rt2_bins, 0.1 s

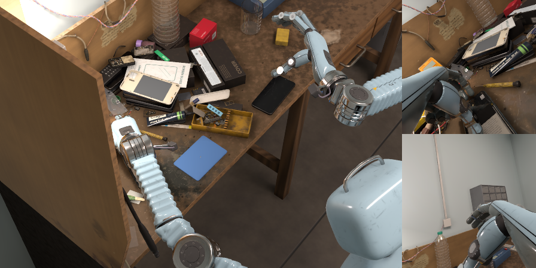R 607 -239 1133, 81 26 -53, 52 -74 43, 108, tips 16 23 126, 25 155 127, 7 155 127, -11 156 122, -28 156 103. L 875 23 787, 0 -1 -100, -88 47 -1, 68, tips 16 -47 128, 26 -131 127, 7 -131 127, -9 -63 72, -21 -61 62. Camera 79 683 2145, 39 -47 -79, -77 -64 0

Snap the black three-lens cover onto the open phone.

0 128 128 128 128 128 128 0 128 128 128 128 128 128 128 128 128 128 128 128 128 128 128 127 129 129 128 128 128 95 128 128 128 128 128 128 128 128 128 128 128 128 128 128 128
